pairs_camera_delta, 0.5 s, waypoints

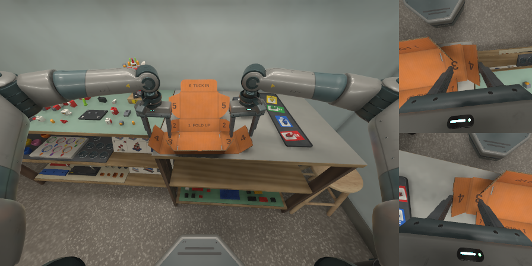R 192 2 616, 6 70 71, -100 5 4, 79. L -183 7 614, -6 71 70, -100 -3 -5, 79. Base. Head 0 45. Camera 499, 0 -71 -71

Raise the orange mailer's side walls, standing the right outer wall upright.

R: position x=+47 y=+16 z=+16 rotation rx=-0.3 ry=-19.3 rz=+19.4 grip=-13 | L: position x=-49 y=+16 z=+14 rotation rx=+0.7 ry=+19.2 rz=-19.5 grip=-12 | base forward=+0 left=+0 turn_left=+0.0
